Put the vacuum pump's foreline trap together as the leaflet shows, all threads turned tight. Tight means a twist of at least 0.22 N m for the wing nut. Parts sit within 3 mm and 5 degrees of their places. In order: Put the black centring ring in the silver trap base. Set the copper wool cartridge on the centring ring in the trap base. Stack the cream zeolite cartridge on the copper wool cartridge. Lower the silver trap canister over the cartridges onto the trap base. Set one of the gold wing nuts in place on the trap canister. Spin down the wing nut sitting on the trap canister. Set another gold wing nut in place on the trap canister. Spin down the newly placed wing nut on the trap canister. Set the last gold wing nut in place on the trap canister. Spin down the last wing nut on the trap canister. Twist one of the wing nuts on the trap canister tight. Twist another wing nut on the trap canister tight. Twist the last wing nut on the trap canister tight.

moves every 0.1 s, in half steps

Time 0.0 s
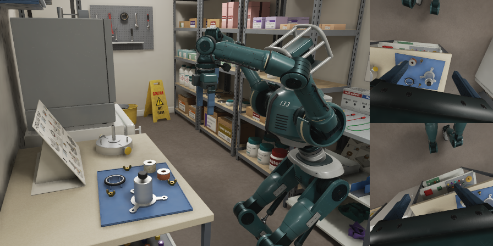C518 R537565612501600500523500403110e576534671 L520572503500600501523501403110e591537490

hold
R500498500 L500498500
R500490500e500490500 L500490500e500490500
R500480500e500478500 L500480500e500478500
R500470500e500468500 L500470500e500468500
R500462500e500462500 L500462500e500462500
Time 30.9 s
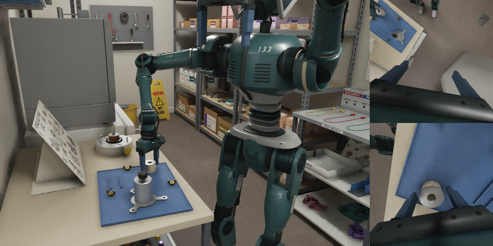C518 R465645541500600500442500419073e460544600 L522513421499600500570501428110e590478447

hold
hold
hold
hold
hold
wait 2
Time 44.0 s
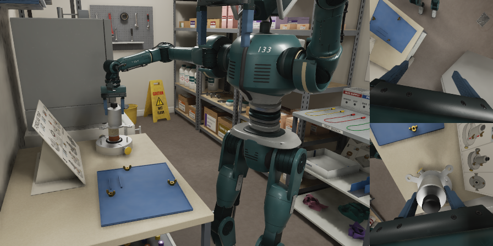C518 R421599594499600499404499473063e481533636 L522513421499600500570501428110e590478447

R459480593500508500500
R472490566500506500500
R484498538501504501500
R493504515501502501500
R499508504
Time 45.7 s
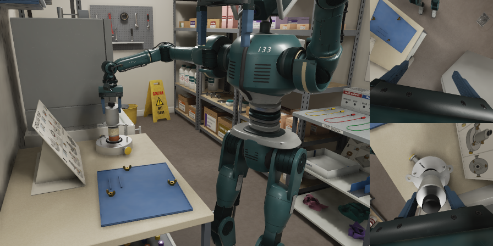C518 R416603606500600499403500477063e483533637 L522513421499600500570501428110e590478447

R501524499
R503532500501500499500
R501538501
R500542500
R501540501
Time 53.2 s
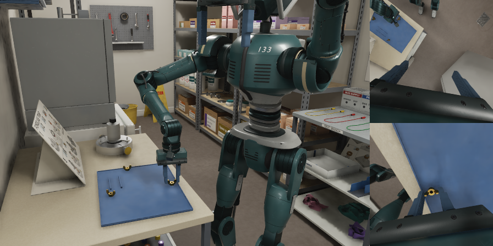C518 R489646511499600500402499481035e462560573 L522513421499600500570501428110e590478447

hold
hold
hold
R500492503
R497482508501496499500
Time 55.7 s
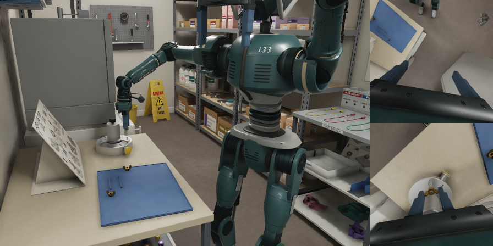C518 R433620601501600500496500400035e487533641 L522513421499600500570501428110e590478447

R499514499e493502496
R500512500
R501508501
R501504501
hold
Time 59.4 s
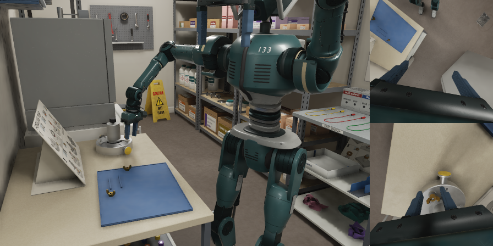C518 R438631598488599504448497415040e486532640 L522513421499600500570501428110e590478447

R500500500500500500460
hold
hold
hold
hold
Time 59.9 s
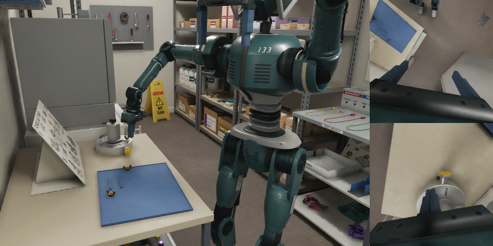C518 R438631598488599504448497415000e486532640 L522513421499600500570501428110e590478447

hold
R497500497
R482500487
R463500480
R449500494
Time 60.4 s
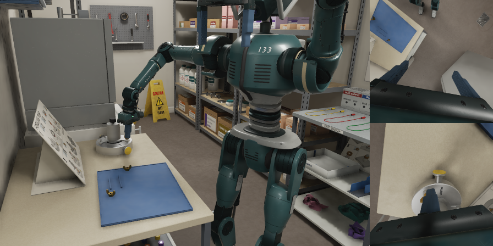C518 R433631596488599503448497415000e483533638 L522513421499600500570501428110e590478447

R447500518
R464500543
R488502556
R522502554e534494529 Le501500499
R546502542
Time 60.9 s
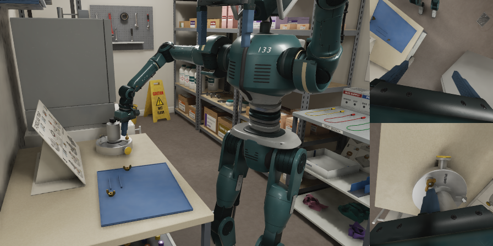C518 R430631606488599503448496415000e484533639 L522513421499600500570501428110e590478447

R559502512
R558502482
R539500454
R512498441
R479500445
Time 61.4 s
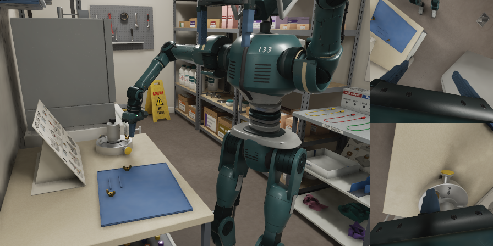C518 R438631599488599504448497415000e487532641 L522513421499600500570501428110e590478446

R457500458
R444500491
R443500519
R463502548
R488502559
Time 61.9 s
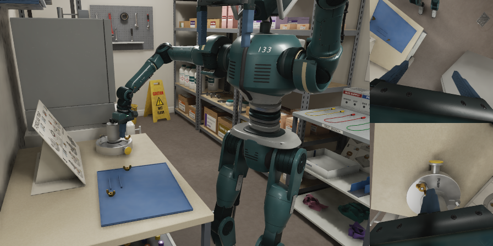C518 R427632601488599503448496415000e481534636 L522513421499600500570501428110e590478446

R523502555
R546500542
R559502512e534492529
R557502481e521498519
R539502454
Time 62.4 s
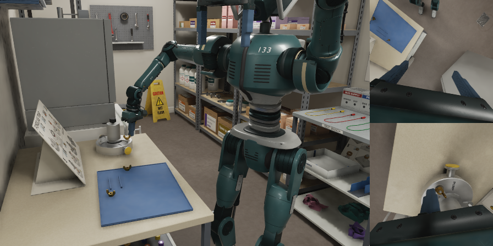C518 R438632604488599504448497415000e489532642 L522513422499600500570501428110e590478447

R511500442
R479500445
R457500458
R444500491
R445500521
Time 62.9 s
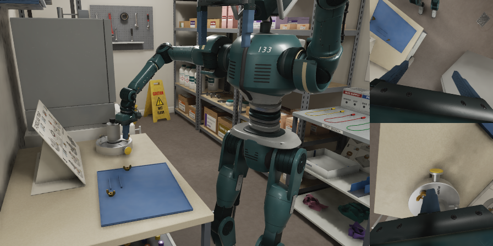C518 R431632596489599504448497415000e482534636 L522513421499600500570501428110e590478446

R461500546
R487500558
R521502555
R546502542
R559502512
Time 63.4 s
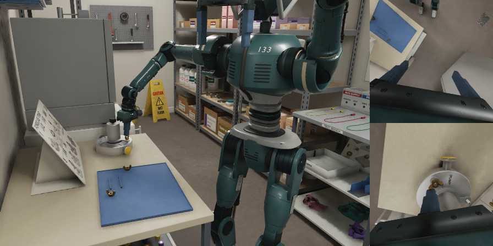C518 R433632607488599503448496415000e486532640 L522513421499600500570501428110e590478446

R558500482
R540500455
R512500441
R479502445
R455502460
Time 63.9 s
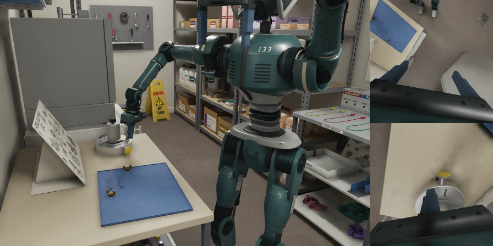C518 R437632597488599504448497415000e485533639 L522513421499600500570501428110e590478446

R444500491
R443500519
R463500545
R487500558
R521500555e532492530
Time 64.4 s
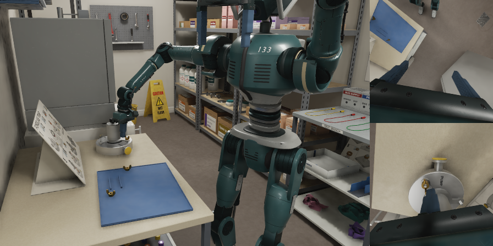C518 R428632603488599503448496415000e482533637 L522513421499600500570501428110e590478446

R545502543e538492533
R558502513e532492527
R554500481e515494513
R536500457e494500497
R513500448e480508486
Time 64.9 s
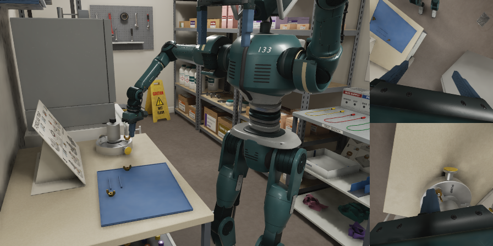C518 R438632602488599504448497415000e488532641 L522513421499600500570501428110e590478447

R500502463
R499500482
hold
hold
R499490496
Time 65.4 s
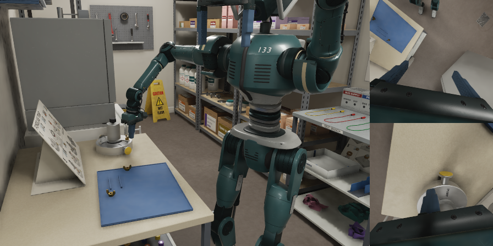C518 R438632599488599504447497415000e486533640 L522513421499600500570501428110e590478447

R499480493499502499510
R502472479499508499507
R505474459497514497514
R506484429496524496500
R508496403494536494520
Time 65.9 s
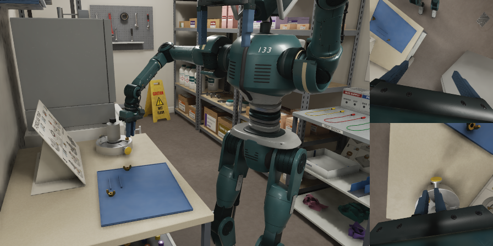C518 R439627587491600503437496423019e484533638 L522513421499600500570501428110e590478447

R513508384494542494500
R514518374496546493517
R516524370496548493500
R514524371494548491513e438522402
R511522388496540493500
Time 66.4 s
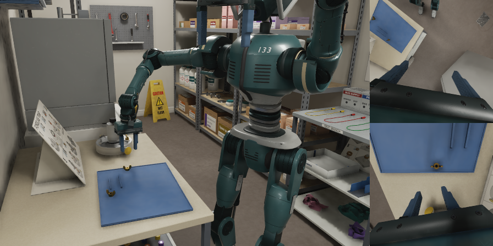C518 R442631558497600501413498451049e467540618 L522513421499600500570501428110e590478447

R508520408497534494503
R508522439499524496500
R503522463499514499500
R502520484
R501518496
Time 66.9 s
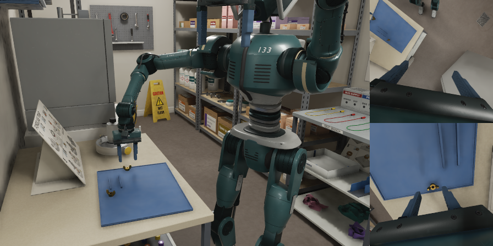C518 R443637543500600501405500469052e461544604 L522513421499600500570501428110e590478447

R499512501
R500508500
hold
hold
hold
R499504501
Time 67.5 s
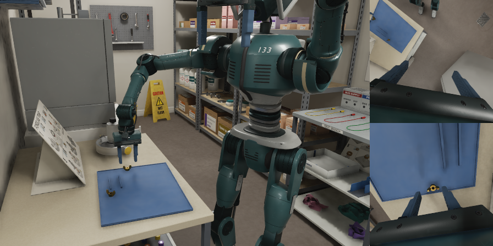C518 R443639543499600500405500469052e461544603 L522513421499600500570501428110e590478447

R497510500
R496520501
R496524501
R496526501500502500500
R496522499
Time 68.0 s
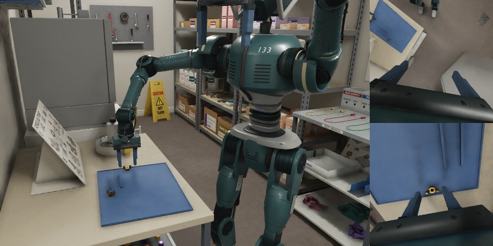C518 R442643543500600501405500468052e461546601 L522513421499600500570501428110e590478447

R499516501
R500510500
hold
hold
hold
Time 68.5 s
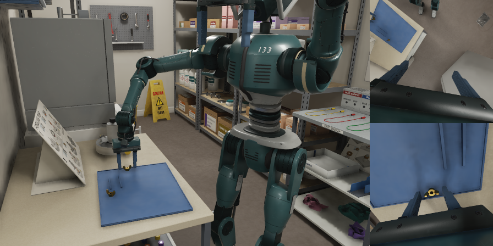C518 R442646543499600500405500469052e461548600 L522513421499600500570501428110e590478447

R500500500500500500471
hold
hold
hold
hold
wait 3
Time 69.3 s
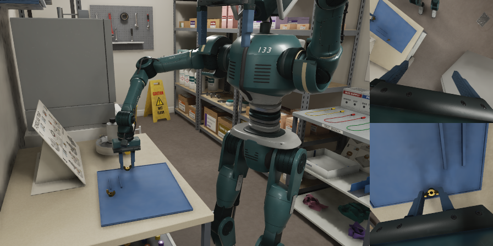C518 R442646543499600500405500469035e461548600 L522513421499600500570501428110e590478447

R497490503
R494478508500504500500
R481464524500512500500
R466456542500522500500
R444450569500534500500
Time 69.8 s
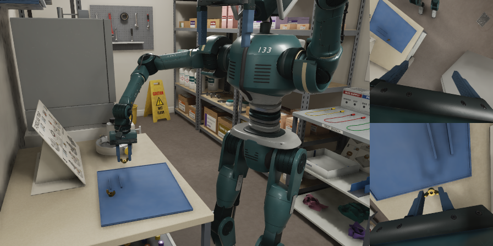C518 R437638549499600500402499480035e462544606 L522513421499600500570501428110e590478447

R428448590500544500500
R418450602500550500500
R412450608500552500500
R412452608500554503500
R414454609500554503500
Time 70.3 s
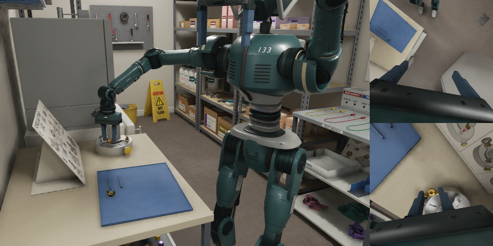C518 R416625576499600500403499526035e468539620 L522513421499600500570501428110e590478447

R421458599500548500500
R431466587500542500500e499490501
R451480562501530501500
R467492541501520501500
R486506520
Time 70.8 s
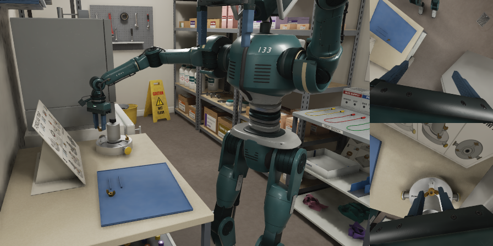C518 R403619594499600500415499553035e469537620 L522513421499600500570501428110e590478447

R494512506
R500516500
R501514499
R500510500
hold
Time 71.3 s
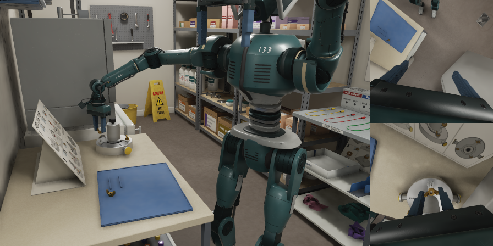C518 R403622594499600500415499552035e468538619 L522513421499600500570501428110e590478447

R500502500
hold
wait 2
R501508499
R501516499
R501524499500502497500
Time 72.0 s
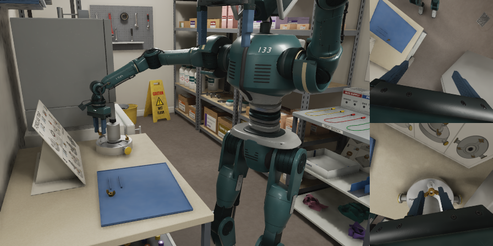C518 R403625594499600500415499552035e468539619 L522513421499600500570501428110e590478447

R500526497
R501526496
R501524499
R500520500
R500518500500502500500
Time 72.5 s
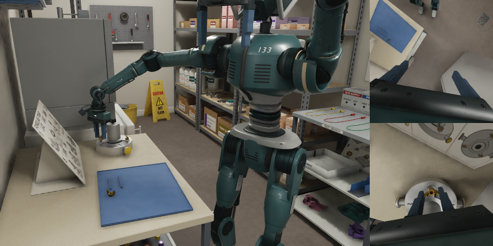C518 R403631594500600500415500553035e466541616 L522513421499600500570501428110e590478447

R500514500500512500500
R500510500500528500500
R501506499499548499500
R501504499499562499500
R501504499499558499500
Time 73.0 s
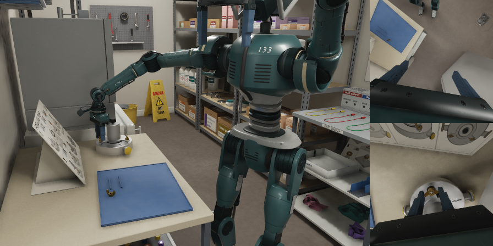C518 R403632594500600500440500580035e466542615 L522513421499600500570501428110e590478447

R501504499499544499500
R501504499499524499500
hold
R501504499500502500500
hold
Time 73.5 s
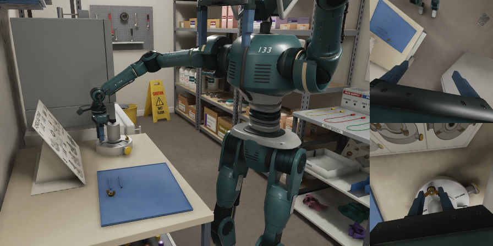C518 R403632594499600500452500588035e466542615 L522513421499600500570501428110e590478447

hold
R501504499499500499510
R501504499499500499508
hold
hold
R499498499
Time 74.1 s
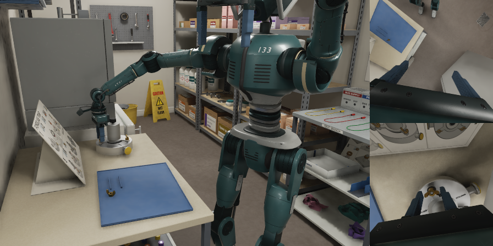C518 R403633594500600500452500588043e466543615 L522513421499600500570501428110e590478447

R490496496504500496500
R480494491507500493500
R475492488510500490500
R476492490511500492500
R486494491
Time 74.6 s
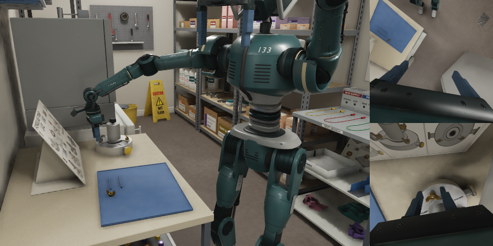C518 R399631591506600505452498588043e462545604 L522513421499600500570501428110e590478447

R494498497
hold
R500502500500500500460
R500500500500500500460
R500500500500500500460
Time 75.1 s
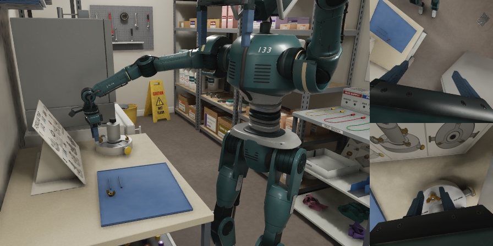C518 R398631591507600506452497588034e461546603 L522513421499600500570501428110e590478447

R500500500500500500466
hold
R500500500
hold
hold
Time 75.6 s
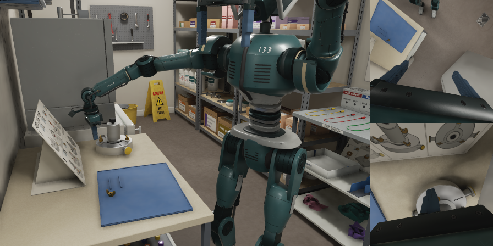C518 R398631591507600506452497588000e461546603 L522513421499600500570501428110e590478447

R500500506
R498500524
R501500544
R519500545
R541502533
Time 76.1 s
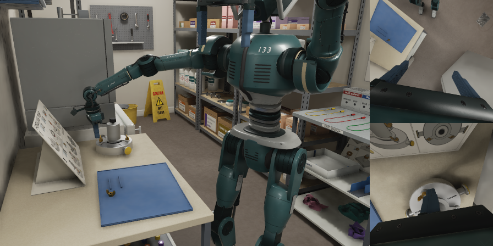C518 R399631597506600506453498588000e463545607 L522513421499600500570501428110e590478447

R555502511
R555500482
R536498454499500499500
R512500441e489496480
R479500445
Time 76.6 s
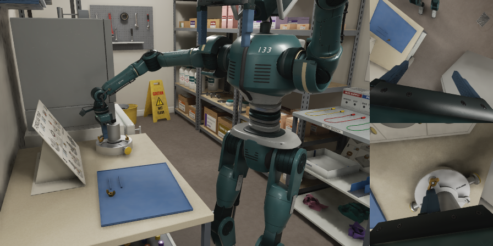C518 R409631593507600507453497588000e466541615 L522513422499600500570501428110e590478447

R454500461
R442500489
R442500518
R464502546501500501500
R488502559
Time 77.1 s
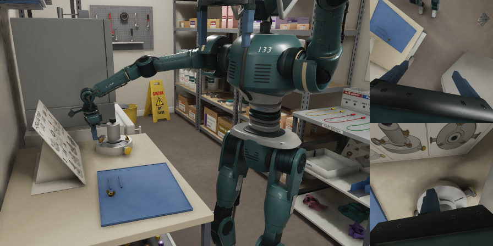C518 R398631590507600506453498588000e461546601 L522513421499600500570501428110e590478446

R521502555
R546500539
R559500509
R558500482
R537500452499500499500
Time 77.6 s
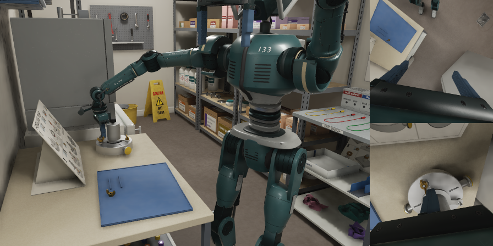C518 R407631598506600507453497588000e466541616 L522513422499600500570501428110e590478447

R512500441
R479500445
R455500460
R442500489
R442500518
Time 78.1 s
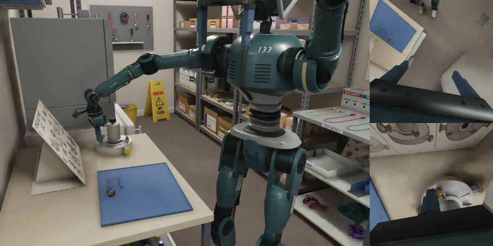C518 R402631588507600506453498588000e462545605 L522513421499600500570501428110e590478447

R463500548
R488502559
R521502555
R546500539
R558500511
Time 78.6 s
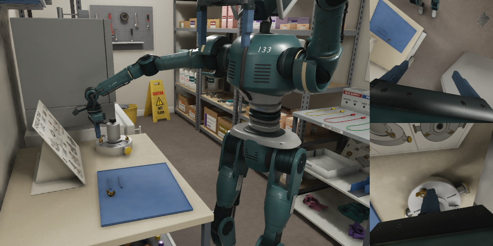C518 R401632599507600506453498588000e464545610 L522513421499600500570501428110e590478446

R558500482
R539500454
R513500442
R479500445
R454500458e472514435
